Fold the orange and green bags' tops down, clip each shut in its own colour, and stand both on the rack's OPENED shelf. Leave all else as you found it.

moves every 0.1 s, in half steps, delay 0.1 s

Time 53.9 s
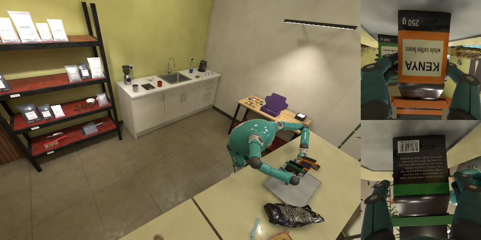C536 R771784455553554565423499563126t500425645i512574646m488574646e671740444 L819787479455534417588500452078t500550645i512455647m488455646e878751592

R509510511
hold
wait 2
Rt500506500i500494500m500494500
hold
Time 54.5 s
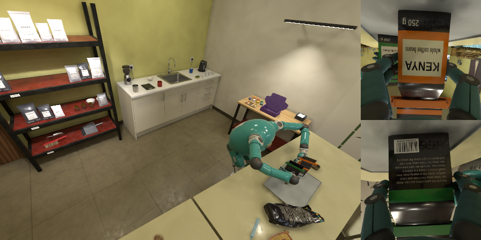C536 R773786457553554565423499564126t500425645i512574646m488573646e672741443 L819787479455534417588500452078t500550645i512455647m488455646e878751593

Rt500505500i500495500m500495500
Rt500504500i500495500m500495500
Ri500495500m500495500
Rt500503500i500495500m500495500
Rt500503500i500495500m500495500
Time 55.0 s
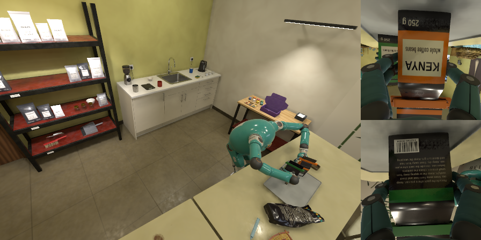C536 R773786457553554565423499564114t500433645i512564647m488564647e672741443 L819787479455534417588500452078t500550645i512455647m488455646e878751593

Rt500503500i500495500m500495500
Rt500503500i500495500m500495500
Rt500504500i500495500m500495500
Rt500504500i500501500m500501500
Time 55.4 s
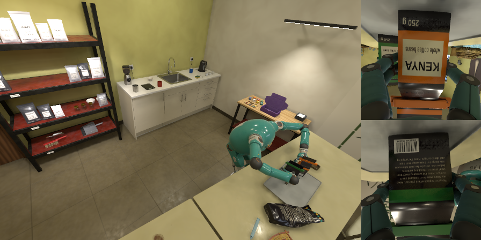C536 R772786457553554565423499564105t500437646i512559647m488559647e672741443 L819787479455534417588500452078t500550645i512455647m488455646e878751593

Rt500501500i500499500m500499500
Rt500504501i500495501m500495501
Rt500509502i500489501m500489501
Rt500514502i500487501m500487501
hold
Rt500514501i500488501m500488501
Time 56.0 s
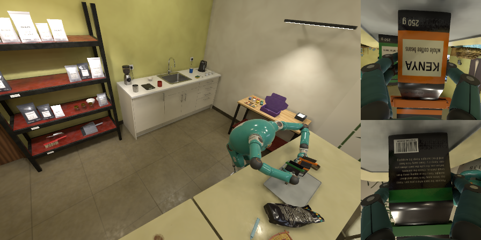C536 R773786457553554565423499564097t500441646i512556647m488556647e672741443 L819787479455534417588500452078t500550645i512455647m488455646e878751593

hold
Rt500513500i500488500m500488500
hold
Rt500513500i500488500m500488500
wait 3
R500488500t500515500i500488500m500488500 L500496500
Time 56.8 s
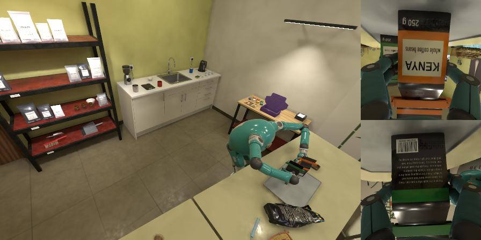C536 R773786457553554565423499564088t500446646i512551647m488550647e672741443 L819787479455534417588500452078t500550645i512455647m488455646e878751593

R500468500 L500476500
R501452498 L500454500
R499444497 L499442502
R502436494500504500500i500488500m500488500 L497436501500498500500e498452506
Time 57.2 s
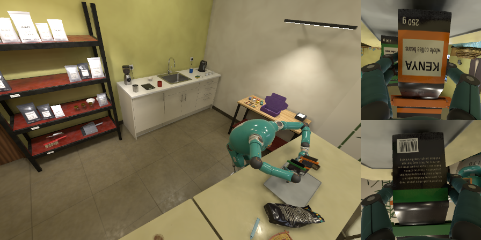C536 R773779457553554565423499564084t500448646i512549647m488549647e672740444 L819781479456535418588500453077t500550645i512455647m488455646e878747593

R508428488500510500500e499484504 L497426503500494500500e495456509
R513420481500516500500e496474507 L496416507503490499500e492462510
R517416474502524501500 L497410509504486499500e494464513
R522408472501530498500 L501400511503482499500e490454511
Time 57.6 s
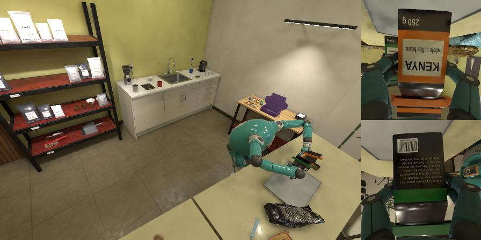C536 R775762454559554560429499570081t500448646i512547647m488547647e671735445 L818764479460536416591500458077t500550645i512455647m488455646e877738594

R523410476501534498500 L508404509503480497500
R522406484501538498500 L516404510503480497500
R522408491500538500500 L522404510503480499500
R523406493500538500500 L524404510504480499500
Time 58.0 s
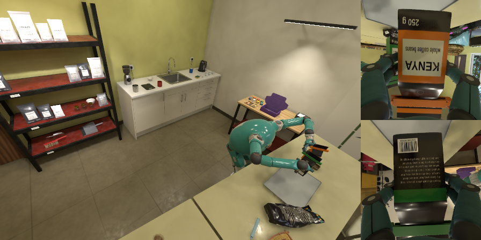C536 R780743448573554543450499587080t500449646i512546647m488546647e669730447 L821743481474539412596500472077t500550645i512455647m488455646e875728597

R523406493501540498500 L524406510504480499500e487460502
R523406493501540498500 L524406510503480499500e484458497
R523406495500540500500 L524404510503480499500e486462491
R525406496500540500500 L525404508504480499500e486462485
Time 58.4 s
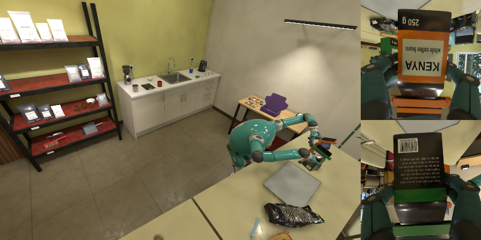C536 R786722446582554519478499597080t500449646i512546647m488546647e671725447 L826722484488542410599500486077t500550645i512455647m488455646e872720598

R527408496501540498500 L527408509504480499500
R524408498501540498500 L528410510503480499500
R525410502500538500500e552450503 L531412508502482501500
R525414508498534499500e554444510 L537418508502484501500
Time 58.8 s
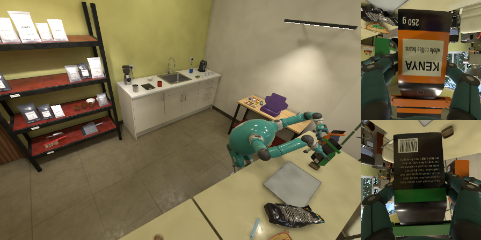C536 R791702445584554494507499600079t500449646i512546647m488546647e681717446 L833702486501545411600500501077t500550645i512455647m488455646e869712594

R522416516499530497500 L542422508503486499500
R519426519501526498500 L540432507503488499500
R515440518500520500500t500516499i500488499m500488499 L532446507502490501500
R511464512500512500500 L521466505
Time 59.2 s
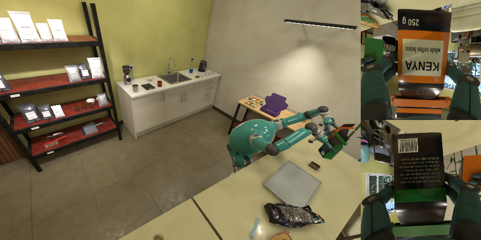C536 R796685448581553476528499596079t500450646i512546647m488546647e693705449 L841686488509547412599500511077t500550645i512455647m488455646e866706590

R505484504
R500496500 L500496500498498499500
hold
hold
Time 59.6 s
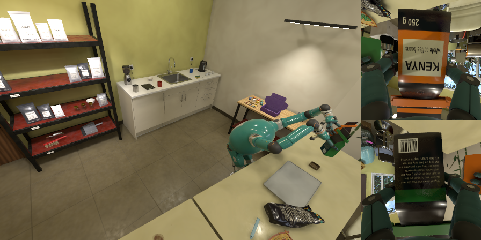C536 R797682449580553474532499595077t500451646i512545647m488545647e697701451 L843683488511547413599501513077t500550645i512455647m488455646e865705589

B499499497
B497497490
B495495480
B492492468
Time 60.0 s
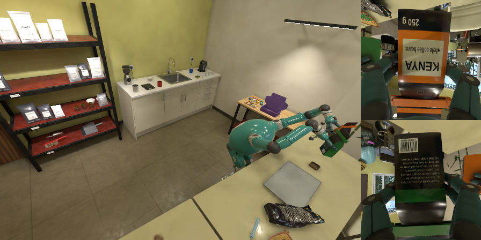C536 R794682448580553472533499594077t500451645i512545647m488545647e695701451 L841684486509547412599501511077t500550645i512455647m488455646e864705587

B489489458
B486487449
B484485441
B482484434
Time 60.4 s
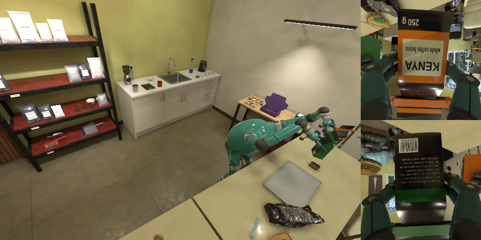C536 R769682442575553461546499589076t500451645i512545647m488545647e674701458 L821684473497547412600501497077t500550645i512455647m488455646e859705572

B480483428
L499498502 B479482424
B479481423
B479480421
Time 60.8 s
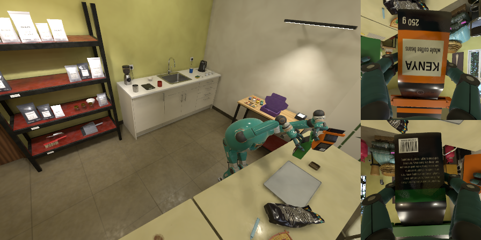C536 R728682440565553446564499577076t500451645i512545647m488545647e640701476 L786684460478547415597501475077t500550645i512455647m488455646e845705548

B479481422
B479482424
B480482429
B482483434
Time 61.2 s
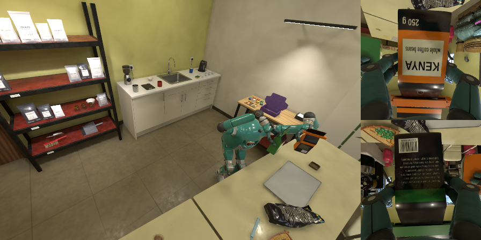C536 R685682448551553432580499559076t500451645i512545647m488545647e608701504 L745684453459547422588501453077t500550645i512455647m488455646e824705526

B484485440
B486488449
R502498501499502502500 B489490458
R504498501 B492492467
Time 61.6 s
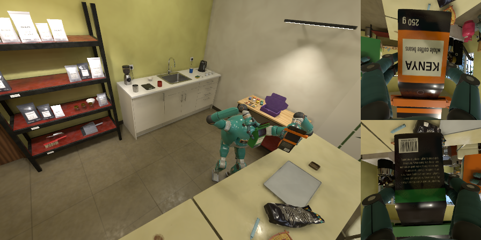C536 R655682461538553424590499545076t500451645i512545647m488545647e588701531 L716683455446547430579500439077t500550645i512455647m488455646e804705512

R503500499 B495494478
B497497489
B499499495
B501498492
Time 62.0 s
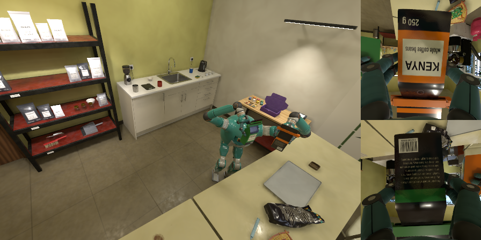C536 R646682466533553422592500539076t500451645i512545647m488545647e582701542 L706683457442547434575500434077t500550645i512455647m488455646e796705508

B502495484
B503493475
B504491467
B505488459
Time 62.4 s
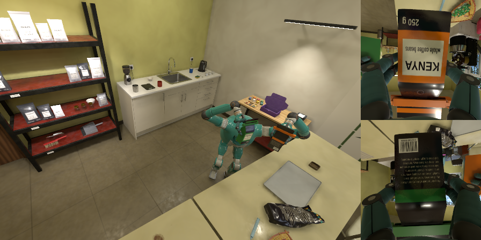C536 R637682468528553420594500533076t500451645i512545647m488545647e578701547 L696683456438547437572501430077t500550645i512455647m488455646e790705503

B506486453
B506485446
B507483440
B507482434
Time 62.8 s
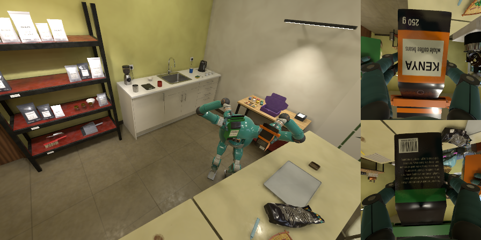C536 R612682477516553417598500519076t500451645i512545647m488545647e566701563 L669684456429547447560501420077t500550645i512455647m488455646e771705490

B508480430
B508479425
B508478422
B508478420
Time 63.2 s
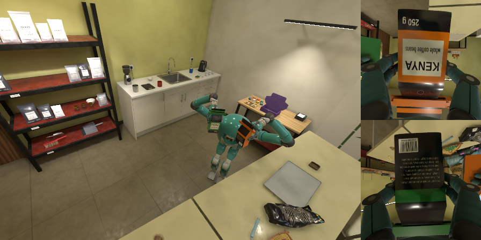C536 R579682497497553415600500497076t500451645i512545647m488545647e554701590 L630684464420547464541501409077t500550645i512455647m488455646e738705475

B509477419
B509477418
B509477418
B509477419
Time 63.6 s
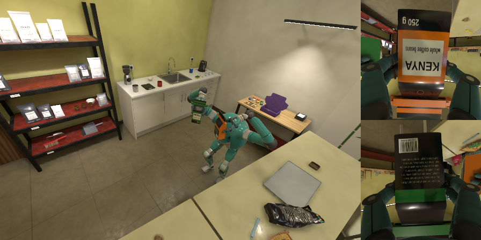C536 R549682528477553419596500472076t500451645i512545647m488545647e547701624 L590684483413547485518501402077t500550645i512455647m488455646e697705467

B509478420
B508478423
B508479427
B507481432
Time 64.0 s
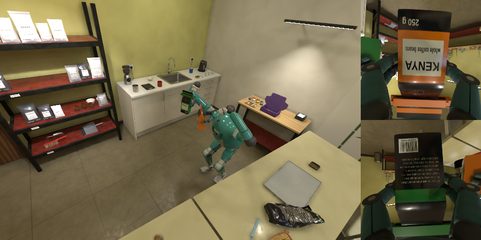C536 R527682564458553427587500450076t500451645i512545647m488545647e549701658 L557684511412547506494501400077t500550645i512455647m488455646e656705469

B507482436
B507484442
B506486448
B505488454
